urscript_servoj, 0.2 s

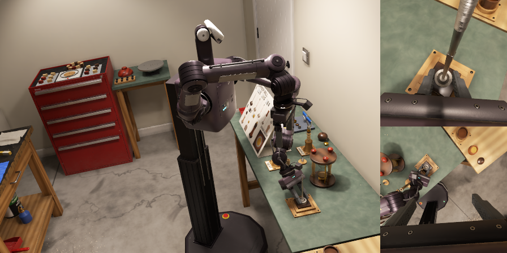R joints 154 31 -138 99 -77 49 140, 475 -229 452, 0 0 -100, 0 -100 0, 110. L joints 76 3 -120 83 -27 -39 -51, 512 -118 47, 57 -30 -77, -47 -88 0, 34. Torso joints 827. Base. Camera 831 -1342 1222, -49 71 -51, 86 48 -16
servoj([2.6818, 0.5341, -2.4170, 1.7242, -1.3412, 0.8578, 2.4521]) # right
rq_move(0) # right
servoj([1.3269, 0.0563, -2.0943, 1.4399, -0.4725, -0.6882, -0.8980]) # left
rq_move(177) # left
set_torso([0.827])
set_base([0.000, 0.000, 0.0000])

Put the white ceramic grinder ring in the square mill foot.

servoj([1.3236, 0.0527, -2.0952, 1.4324, -0.4716, -0.6853, -0.8996]) # left
rq_move(136) # left
set_base([0.000, 0.000, 0.0001])
